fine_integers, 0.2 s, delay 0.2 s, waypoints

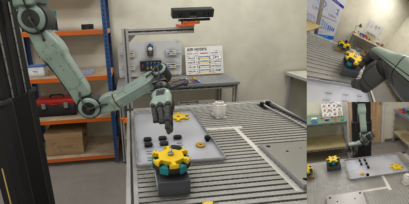R 607 -107 133, 16 -33 -93, -9 -94 32, 16, tips 19 32 148, 21 80 150, 8 52 88, -14 48 79. Base. Camera 687 -980 517, -15 94 -30, 99 14 -4
60674,-10702,13251,27960,-890,2461,1574,1908,3159,14836,2056,8047,14979,800,5238,8820,-1366,4824,7889,0,0,0

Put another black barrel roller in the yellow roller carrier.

57818,-1868,9191,30588,2556,2799,1598,1928,3203,14838,2045,8012,14972,787,5270,8861,-1371,4858,7856,6,-1,0
